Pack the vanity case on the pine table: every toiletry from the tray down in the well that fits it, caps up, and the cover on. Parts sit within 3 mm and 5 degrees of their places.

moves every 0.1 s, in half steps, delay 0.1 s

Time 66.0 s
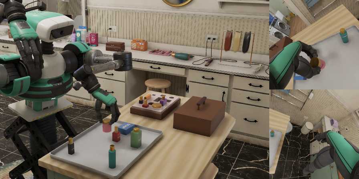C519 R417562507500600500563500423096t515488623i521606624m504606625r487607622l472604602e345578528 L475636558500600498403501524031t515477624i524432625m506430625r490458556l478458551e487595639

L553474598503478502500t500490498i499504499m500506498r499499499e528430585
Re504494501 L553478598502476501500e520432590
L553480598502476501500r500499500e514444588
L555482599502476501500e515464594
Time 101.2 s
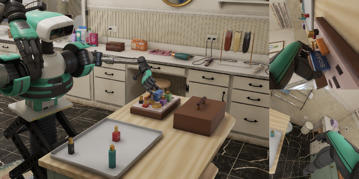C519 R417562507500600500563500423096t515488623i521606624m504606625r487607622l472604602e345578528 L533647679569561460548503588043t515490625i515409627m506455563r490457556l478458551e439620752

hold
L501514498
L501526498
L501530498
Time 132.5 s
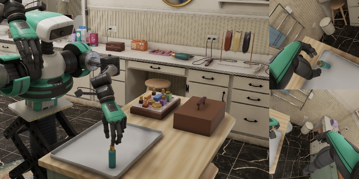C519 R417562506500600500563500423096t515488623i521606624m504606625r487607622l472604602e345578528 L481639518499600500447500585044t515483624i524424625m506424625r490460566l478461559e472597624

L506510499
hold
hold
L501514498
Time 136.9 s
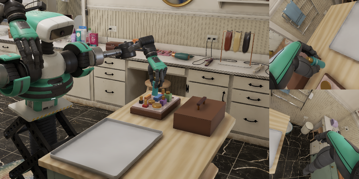C519 R417562507500600500563500423096t515488623i521606624m504606625r487607622l472604602e345578528 L528617624500600498447502585021t515472624i524438625m506436626r490457556l478458551e491598718

L552500604t500491498i499503499m500506498
L551506606
L549510605
L550512603
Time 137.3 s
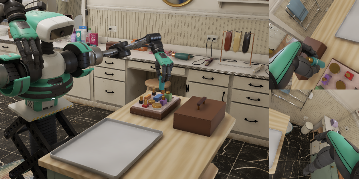C519 R417562507500600500563500423096t515488623i521606624m504606625r487607622l472604602e345578528 L538617646500600498447501585021t515472624i524437625m506435626r490457556l478458551e483600730

L550516603
L550526603
L548534599t500490497m500506497
L544548594t501488497i499504499m500507497
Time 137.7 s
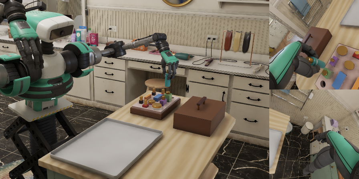C519 R417562507500600500563500423096t515488623i521606624m504606625r487607622l472604602e345578528 L547621667500600498447502585021t515472624i524437625m506435626r490457556l478458551e476601737

L541562585t501486497i499505499m500508497e481508516
Re500492503 L533576564t501483495i499507498m500509496e484512513
L522582542t501483495
L511566520t501485496
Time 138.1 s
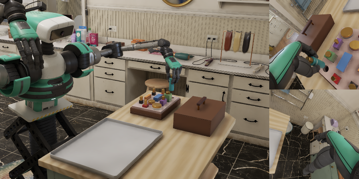C519 R417562507500600500563500422096t515488623i521606624m504606625r487607622l472604602e345579528 L554633683500600498447502585021t515472624i524437625m507435625r490457556l478458551e471603741

L503548507t501486496i499506498
L500522497t500488496i499505498m499508497
Lt500492498i499503499m500506498
L501504498t500490498m500506498
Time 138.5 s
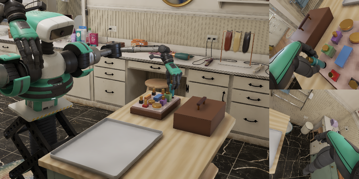C519 R417562507500600500563500423096t515488623i521606624m504606625r487607622l472604602e345578528 L555641685500600498447501585021t515472624i524437625m506436625r490457556l478458551e470603742

Lt501487497i499504499m500507498
Lt501486496m500507497
L502506497t501487497i499505499
L503510495t500488497
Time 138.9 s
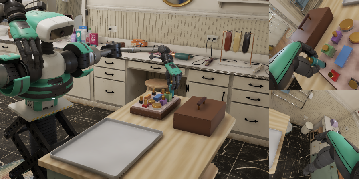C519 R417562507500600500563500423096t515488623i521606624m504606625r487607622l472604602e345578528 L555641685500600498447501585021t515472624i523437625m507435625r490457556l478458551e470603742

L502514497
L501516498t500489497
L501516498i500504499m499507498
L501516498t501490498
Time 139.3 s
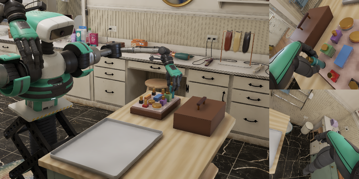C519 R417562507500600500563500423096t515488623i521606624m504606625r487607622l472604602e345578528 L555644684500600499447501585021t515472624i523437625m507435625r490457556l478458551e470603742

hold
Lm500506498
Lt500491498i499503499
Lt500492498m500505498
L501506498t500493498i499502499
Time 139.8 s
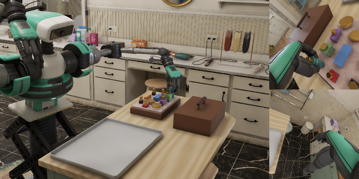C519 R417562507500600500563500423096t515488623i521606624m504606625r487607622l472604602e345578528 L555645684500600499447501585021t515472624i524437625m506435625r490457556l478458551e470603742

L501516498
L501526498t500492498
L501528498t500489497i500504499
L501526498t500491498i500503499
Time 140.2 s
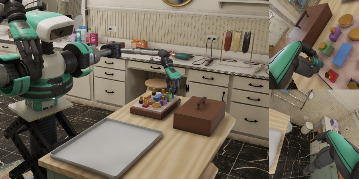C519 R417562507500600500563500423096t515488623i521606624m504606625r487607622l472604602e345578528 L555648684500600499447501585022t515473624i523437625m506436625r490457556l478458551e470603742

L500520500t500497500i500501500m500502500
L501512498t500501500i499499500m500499500
Lt500502500i499498500
L501504498t500502500i500498500m500498500
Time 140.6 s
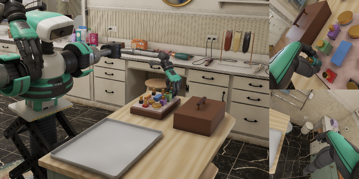C519 R417562507500600500563500423096t515488623i521606624m504606625r487607622l472604602e345578528 L555651684500600498447501585024t515474624i523436625m506434626r490457556l478458551e470603742

Lt500502500i500497500m500498500
L503502500t500504500i500494500m500494500r500501501l500501501
L503492500t500503500r500501502l500500503
L501478498r500502506l500501504
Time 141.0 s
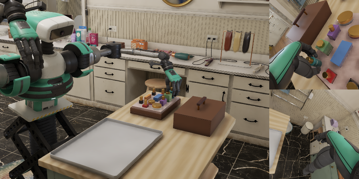C519 R417562507500600500563500423096t515488623i521606624m504606625r487607622l472604602e345578528 L555651684500600499447501585032t515477624i523431625m506430626r490458556l478459552e470603742

L501456498r500501504l501503504
L502438497r500501507l501502505
L510430482500496500500i501499500
L520436465500490500500t500499500m500501500l501500503
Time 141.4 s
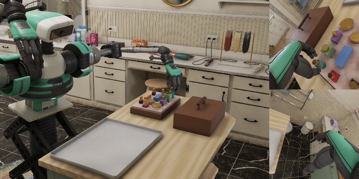C519 R417562507500600500563500423096t515488623i521606624m504606625r487607622l472604602e345578528 L555640684501600498446502584035t515478624i523429625m506428626r490459564l478461558e470603742

L532446440502484501500t500494499i500502500m500503499l501500501
L543454420502480501500t500499500i500502500m500502500l500500501
L548464407500478500500t500496500m500502500
L547472404500478500500t500502500m500499500e559488436
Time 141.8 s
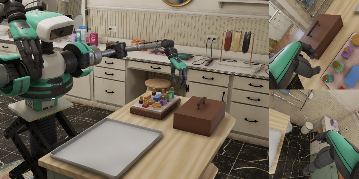C519 R417562507500600500563500422096t515488623i521606624m504606625r487607622l472604602e345578528 L562629671500600499437501578031t515475624i524430625m506430625r490459566l479461560e478602735

L549480402501476498500m500499500e555486428
L551486402500476497500t500502500e550484425
L551496402500476497500e547486418
L551500402500476500500e543482410
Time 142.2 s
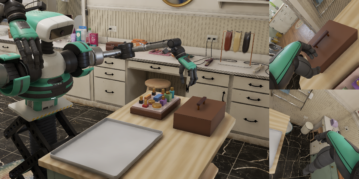C519 R417562507500600500563500423096t515488623i521606624m504606625r487607622l472604602e345578528 L572625652500600498425501566032t515477624i524430625m506429625r490459566l478461560e490600721

L550506401500474500500
L550514403501476498500
L543530413501478498500
L535542432500482497500
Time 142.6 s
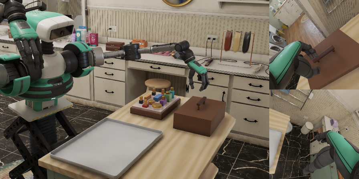C519 R417562507500600500563500422096t515488623i521606624m504606625r487607622l472604602e345578528 L582626633499600499415500553032t515477624i524430625m506429625r490459566l478461560e498597701

L523544460
L511536484500496497500
L505522496
L503510500
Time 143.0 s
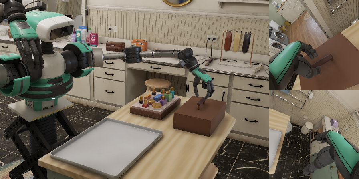C519 R417562507500600500563500423096t515488623i521606624m504606625r487607622l472604602e345578528 L586633625500600498412501547032t515477624i524430625m506429625r490459566l478461560e500598691

hold
hold
hold
L501516498
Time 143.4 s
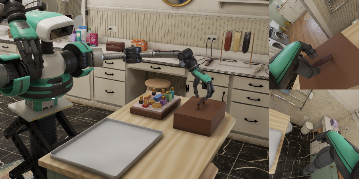C519 R417562507500600500563500423096t515488623i521606624m504606625r487607622l472604602e345578528 L586633625500600498412501547032t515477624i524430625m506429625r490459566l478461560e500599691

L501528498t500498500i500502500m500503500
L501532498502500501500t500492500i500508500m500509500
L503526500t500489500i500511500m500512500
L501516498t500497499i500501499m500502499
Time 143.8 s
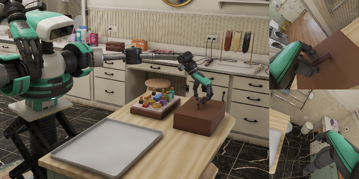C519 R417562507500600500563500423096t515488623i521606624m504606625r487607622l472604602e345578528 L586637625500600499412501547022t515472624i524435625m506435626r490459566l478461560e500600691

Lt501487496i499506498m500506497r500500498l501500498
L501506498t503476491i498511496m499511495r500500497
Lt504469487i497516495m499516493r500500497l501500497
Lr500500497
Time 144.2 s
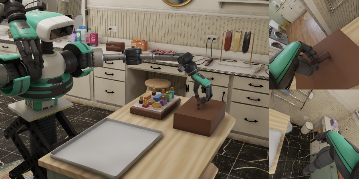C519 R417562507500600500563500423096t515488623i521606624m504606625r487607622l472604602e345578528 L586638625500600499412501547013t515467623i524439625m506439625r490459564l479461558e500601691

Lt504469486i498515494m500515493r500500497l501499497
Lr500500497
L503504500r500500497l500500498
L501496498r500499497l500500498
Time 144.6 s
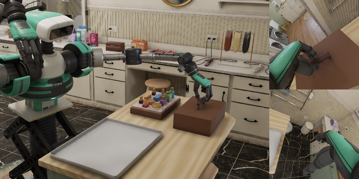C519 R417562507500600500563500423096t515488623i521606624m504606625r487607622l472604602e345578528 L586638625500600499412501547012t515466623i524439625m507439624r490459560l479460554e500601691

L501486498
L499466502
L494446505m498516492r500499498l500499498e498470506
L480424515
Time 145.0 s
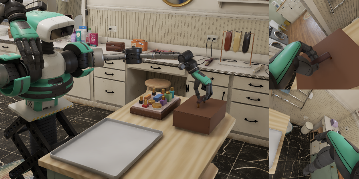C519 R418562507500600500563500422096t515488623i521606624m504606625r487607622l472604602e345578528 L586634626500600499412500547012t515466624i524439625m508439625r490459558l479460553e500600691

L467416526
L454416538
L444426546
L436432553
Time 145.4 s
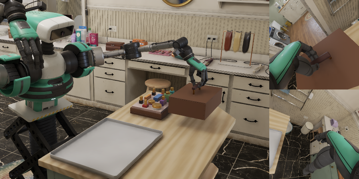C519 R418562507500600500563500423096t515488623i521606624m504606625r487607622l472604602e345578528 L576616633501600499412501547012t515466624i524439625m507439625r490458556l478459551e498594702

L431440557
L426448561
L423456561e465496568
L421462564
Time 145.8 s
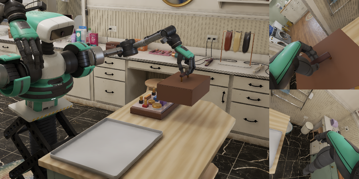C519 R418562507500600500563500423096t515488623i521606624m504606625r487607622l472604602e345578528 L563606644501600499412501547012t515466624i524439625m507439625r490458556l478459551e493594713

L420468566
L419478568
L420488566
L424502564
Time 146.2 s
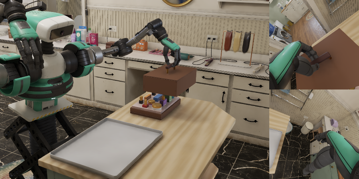C519 R417562507500600500563500423096t515488623i521606624m504606625r487607622l472604602e345578528 L547600657501600499412502547012t515466624i524439625m507439625r490458556l478459551e485596727

L430516558
L447530544
L466540528
L485538511
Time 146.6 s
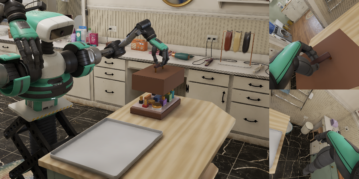C519 R417562507500600500563500423096t515488623i521606624m504606625r487607622l472604602e345578528 L534604668501600499412501547012t515466624i524439625m507439625r490458556l478459551e474601739

L496528502
hold
L501504498
hold
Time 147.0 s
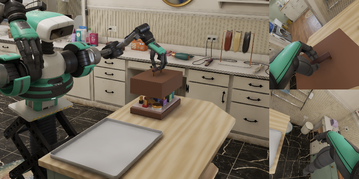C519 R418562507500600500563500423096t515488623i521606624m504606625r487607622l472604602e345578528 L533609669500600499412501547012t515466624i524439625m507439625r490458556l478459551e470603742

hold
L501504498500498500500
L503508500503498500500
L503516500503498500500
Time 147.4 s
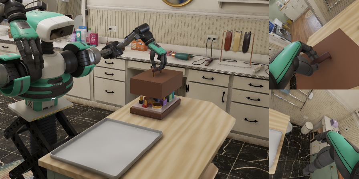C519 R418562507500600500563500423096t515488623i521606624m504606625r487607622l472604602e345578528 L533609669500600499411501546012t515466624i524439625m507439625r490458556l478459551e470603742

L501522498
L500536497
L500550500
L500554500e485512511
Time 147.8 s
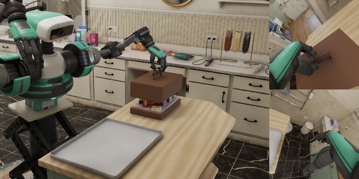C519 R417562507500600500563500423096t515488623i521606624m504606625r487607622l472604602e345578528 L533615669500600500411500546012t515466624i524439625m507439625r490458556l478459551e469604743

L501550498e489512509
L501536498
L501524498
L500514500
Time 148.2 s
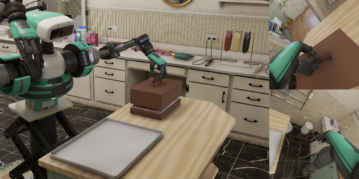C519 R418562507500600500563500423096t515488623i521606624m504606625r487607622l472604602e345578528 L533624669500600500411500546012t515466624i524439625m507439625r490458556l478459551e465606745

hold
hold
hold
L501502498
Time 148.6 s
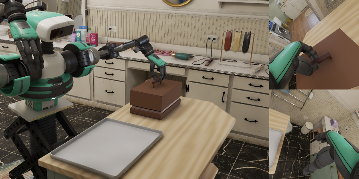C519 R418562507500600500563500423096t515488623i521606624m504606625r487607622l472604602e345578528 L533625669500600500411500546012t515466624i524439625m507439625r490458556l478459551e465606745

L502506497
L501512498500500503500
L501516498
L501518498500500500500
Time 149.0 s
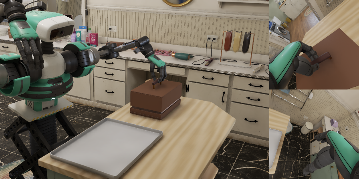C519 R417562507500600500563500423096t515488623i521606624m504606625r487607622l472604602e345578528 L533627669499600500411499546012t515466624i524439625m507439625r490458556l478459551e465606745

L500516497
L500510497
hold
hold
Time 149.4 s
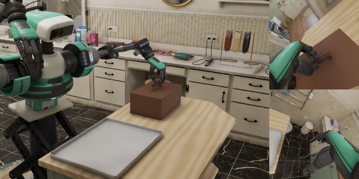C519 R417562507500600500563500423096t515488623i521606624m504606625r487607622l472604602e345578528 L533629668500600500411500546013t515466624i524439625m507439625r490458556l478459551e464606746

L503504500t503477491i498511497m498512495r500499500l500499500
Lt501492498i499504499m499504499
Lt500501500i500499500m501500500r500501500l500501500
Lt500501500m501499500r500501500l500501500
Lt500501500i500498500m501498500
Lt500501500i500498500m500498500
Lt500506500i500494500m500495500r500500501l501500501
